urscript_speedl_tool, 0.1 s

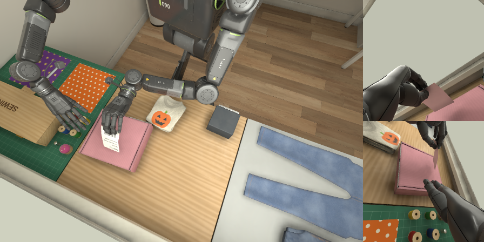R -485 667 317, -8 99 9, 64 12 -76, 29, tips 55 104 74, 27 143 96, 5 153 102, -17 145 98, -40 123 85. L -285 602 202, -25 62 -75, 20 79 58, 0, tips 15 -43 123, 21 -54 125, 5 -55 126, -12 -52 121, -28 -52 109. Base. Camera 779, -1 93 37, 100 1 0

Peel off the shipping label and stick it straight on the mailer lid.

speedl(in_tool([-0.016, -0.005, 0.005, 0.02, 0.02, -0.04]), a=5) # right
rq_move(178) # right
set_thumb([0.000, 0.000, 0.000]) # right
set_index([0.000, 0.000, 0.000]) # right
set_middle([0.000, 0.000, 0.000]) # right
set_ring([0.000, 0.000, 0.000]) # right
set_little([0.000, 0.000, 0.000]) # right
speedl(in_tool([0.022, -0.001, 0.000, 0.00, 0.00, 0.00]), a=5) # left
rq_move(255) # left
set_thumb([0.000, 0.000, 0.000]) # left
set_index([0.000, 0.000, 0.000]) # left
set_middle([0.000, 0.000, 0.000]) # left
set_ring([0.000, 0.000, 0.000]) # left
set_little([0.000, 0.000, 0.000]) # left
set_base([0.000, 0.000, 0.00])
